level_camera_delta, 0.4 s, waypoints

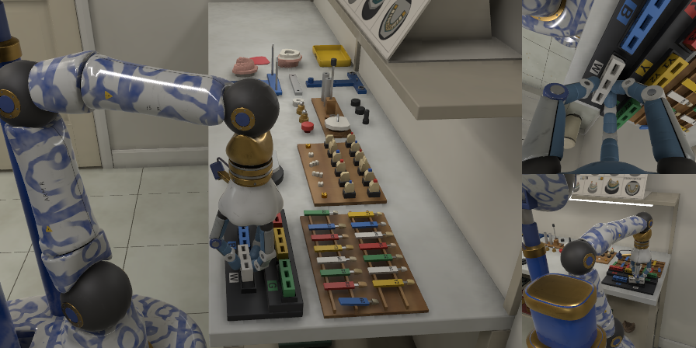R -12 545 651, 0 100 0, 100 0 9, 11, tips 0 -22 147, 10 6 144, -5 5 146. Base. Camera 596, 0 52 86, 100 0 0

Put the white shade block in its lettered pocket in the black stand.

R503505498505505501489t500512495i500497499m503488495 B500500500
